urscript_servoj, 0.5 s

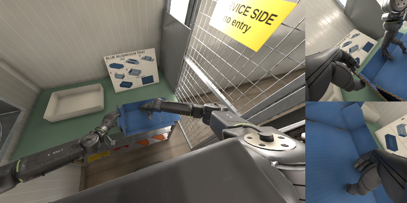R joints 39 33 -74 85 36 -38 21, 501 -81 15, 0 0 -100, 78 62 0, 43, tips 13 12 104, 18 69 105, 4 68 105, -11 70 102, -23 72 92. L joints 47 56 -96 121 -33 -40 96, 440 102 136, 43 -26 -87, -74 45 -50, 30, tips 11 -18 105, 17 -61 105, 4 -61 105, -11 -61 102, -23 -63 92. Torso joints 901. Base. Camera 119 -20 701, 56 -17 -81, -29 -96 0
servoj([0.6845, 0.5726, -1.2944, 1.4750, 0.6289, -0.6555, 0.3727]) # right
rq_move(117) # right
set_thumb([0.013, 0.012, 0.104]) # right
set_index([0.018, 0.069, 0.105]) # right
set_middle([0.004, 0.068, 0.105]) # right
set_ring([-0.011, 0.070, 0.102]) # right
set_little([-0.023, 0.072, 0.092]) # right
servoj([0.8175, 0.9825, -1.6796, 2.1054, -0.5817, -0.6987, 1.6709]) # left
rq_move(159) # left
set_thumb([0.011, -0.018, 0.105]) # left
set_index([0.017, -0.061, 0.105]) # left
set_middle([0.004, -0.061, 0.105]) # left
set_ring([-0.011, -0.061, 0.102]) # left
set_little([-0.023, -0.063, 0.092]) # left
set_torso([0.901])
set_base([0.000, 0.000, 0.0000])

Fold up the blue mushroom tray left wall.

servoj([0.6852, 0.5598, -1.3043, 1.4470, 0.6372, -0.6585, 0.3637]) # right
rq_move(80) # right
set_thumb([0.012, 0.005, 0.105]) # right
set_index([0.019, 0.071, 0.106]) # right
set_middle([0.004, 0.073, 0.106]) # right
set_ring([-0.011, 0.071, 0.102]) # right
set_little([-0.023, 0.071, 0.092]) # right
servoj([1.1344, 1.0358, -1.8385, 2.0612, -0.0987, -0.4244, 1.3551]) # left
rq_move(170) # left
set_thumb([0.015, -0.022, 0.104]) # left
set_index([0.017, -0.060, 0.105]) # left
set_middle([0.003, -0.061, 0.105]) # left
set_torso([0.900])
set_base([0.000, 0.000, 0.0007])
